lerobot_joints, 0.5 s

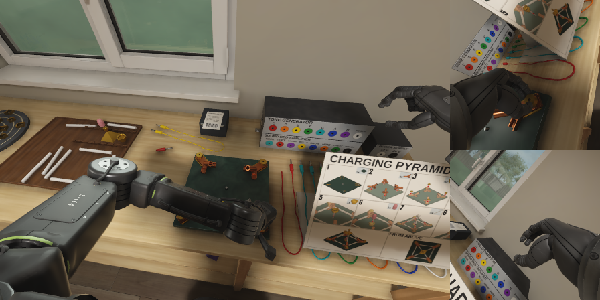R joints 86 92 -81 126 64 -19 30, 510 -290 372, 58 27 -76, 69 32 65, 28, tips 13 19 105, 20 59 105, 5 60 105, -8 34 55, -18 33 50. L joints 60 20 -100 117 20 -72 71, 364 -71 51, 1 0 -100, -80 60 0, 15, tips 10 -27 102, 20 -54 106, 5 -54 105, -8 -34 55, -18 -32 50. Torso joints 740. Base. Head 8 48. Camera 128 9 629, 66 9 -74, 14 -99 0
{"right_j1.pos": 85.8, "right_j2.pos": 91.9, "right_j3.pos": -81.0, "right_j4.pos": 126.0, "right_j5.pos": 64.1, "right_j6.pos": -19.1, "right_j7.pos": 29.8, "right_grip.pos": 35, "right_thumb_x.pos": 12.9, "right_thumb_y.pos": 18.9, "right_thumb_z.pos": 104.8, "right_index_x.pos": 19.8, "right_index_y.pos": 59.4, "right_index_z.pos": 105.3, "right_middle_x.pos": 5.1, "right_middle_y.pos": 60.0, "right_middle_z.pos": 105.3, "right_ring_x.pos": -8.2, "right_ring_y.pos": 34.0, "right_ring_z.pos": 55.5, "right_little_x.pos": -18.1, "right_little_y.pos": 32.8, "right_little_z.pos": 49.7, "left_j1.pos": 59.6, "left_j2.pos": 19.6, "left_j3.pos": -100.2, "left_j4.pos": 116.8, "left_j5.pos": 20.0, "left_j6.pos": -71.7, "left_j7.pos": 71.5, "left_grip.pos": 18, "left_thumb_x.pos": 10.3, "left_thumb_y.pos": -26.7, "left_thumb_z.pos": 101.9, "left_index_x.pos": 19.9, "left_index_y.pos": -53.5, "left_index_z.pos": 105.7, "left_middle_x.pos": 5.0, "left_middle_y.pos": -54.5, "left_middle_z.pos": 105.2, "left_ring_x.pos": -8.5, "left_ring_y.pos": -34.1, "left_ring_z.pos": 55.3, "left_little_x.pos": -17.7, "left_little_y.pos": -32.4, "left_little_z.pos": 50.3, "t1.pos": 740.5, "forward.pos": 0.0, "left.pos": 0.0, "turn_left.pos": 0.0, "pan.pos": 8.0, "tilt.pos": 48.0}

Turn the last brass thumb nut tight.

{"right_j1.pos": 85.8, "right_j2.pos": 91.7, "right_j3.pos": -80.9, "right_j4.pos": 125.7, "right_j5.pos": 64.5, "right_j6.pos": -19.1, "right_j7.pos": 29.4, "right_grip.pos": 35, "right_thumb_x.pos": 13.0, "right_thumb_y.pos": 19.0, "right_thumb_z.pos": 104.9, "right_index_x.pos": 19.7, "right_index_y.pos": 58.9, "right_index_z.pos": 105.2, "right_middle_x.pos": 5.1, "right_middle_y.pos": 60.0, "right_middle_z.pos": 105.3, "right_ring_x.pos": -8.3, "right_ring_y.pos": 34.0, "right_ring_z.pos": 54.9, "right_little_x.pos": -18.0, "right_little_y.pos": 32.9, "right_little_z.pos": 49.7, "left_j1.pos": 63.3, "left_j2.pos": 22.3, "left_j3.pos": -103.6, "left_j4.pos": 114.7, "left_j5.pos": 25.6, "left_j6.pos": -57.1, "left_j7.pos": 58.4, "left_grip.pos": 13, "left_thumb_x.pos": 13.3, "left_thumb_y.pos": -27.1, "left_thumb_z.pos": 103.3, "left_index_x.pos": 19.1, "left_index_y.pos": -48.7, "left_index_z.pos": 103.7, "left_middle_x.pos": 4.9, "left_middle_y.pos": -52.5, "left_middle_z.pos": 103.7, "left_ring_x.pos": -8.4, "left_ring_y.pos": -34.1, "left_ring_z.pos": 52.9, "left_little_x.pos": -17.8, "left_little_y.pos": -32.8, "left_little_z.pos": 47.8, "t1.pos": 739.6, "forward.pos": 0.2, "left.pos": -0.2, "turn_left.pos": 0.0, "pan.pos": 8.1, "tilt.pos": 48.0}
